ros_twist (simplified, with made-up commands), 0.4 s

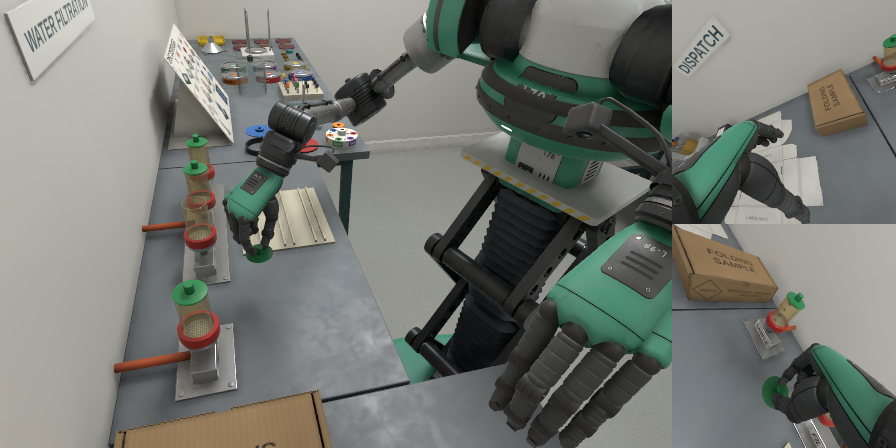R 491 -201 110, 0 0 -100, 98 22 0, 3, tips 15 33 124, 16 59 125, 7 44 68, -10 41 61, -22 40 55. L 440 270 287, 1 0 -100, -100 0 -1, 96, tips 15 12 123, 21 -106 124, 4 -106 125, -13 -107 122, -28 -104 102. Camera 714 330 585, -48 -64 -60, -82 57 3

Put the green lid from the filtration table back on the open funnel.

right_twist: {linear: {x: 0.060, y: -0.119, z: 0.162}, angular: {x: 0.00, y: -0.01, z: 0.00}}
right_gripper: {position: 0.000}
right_thumb: {thumb_x: 0.000, thumb_y: 0.000, thumb_z: 0.000}
right_index: {index_x: 0.000, index_y: 0.000, index_z: 0.000}
right_middle: {middle_x: 0.000, middle_y: 0.000, middle_z: 0.000}
right_ring: {ring_x: 0.000, ring_y: 0.000, ring_z: 0.000}
right_little: {little_x: 0.000, little_y: 0.000, little_z: 0.000}
left_twist: {linear: {x: 0.000, y: 0.000, z: 0.000}, angular: {x: 0.00, y: 0.00, z: 0.00}}
left_gripper: {position: 0.096}
left_thumb: {thumb_x: 0.000, thumb_y: 0.000, thumb_z: 0.000}
left_index: {index_x: 0.000, index_y: 0.000, index_z: 0.000}
left_middle: {middle_x: 0.000, middle_y: 0.000, middle_z: 0.000}
left_ring: {ring_x: 0.000, ring_y: 0.000, ring_z: 0.000}
left_little: {little_x: 0.000, little_y: 0.000, little_z: 0.000}
